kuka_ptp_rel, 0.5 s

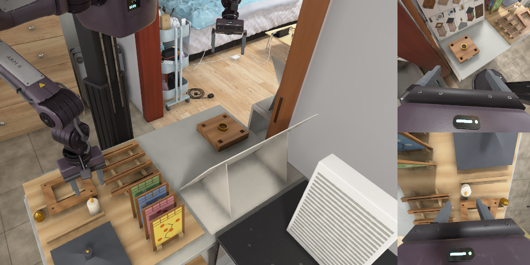R joints 85 95 -111 99 -64 -3 119, 320 -521 119, 0 1 -100, -44 -90 0, 60. L joints 122 90 -133 130 -45 9 66, 408 202 268, 29 -58 -76, -90 -44 0, 110. Torso joints 876. Base. Camera 826 -838 814, -34 66 -67, 87 49 4

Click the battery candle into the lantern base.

R: PTP_REL {A1 -1.88, A2 -2.99, A3 -1.41, A4 -4.83, A5 3.46, A6 1.76, A7 -1.44}
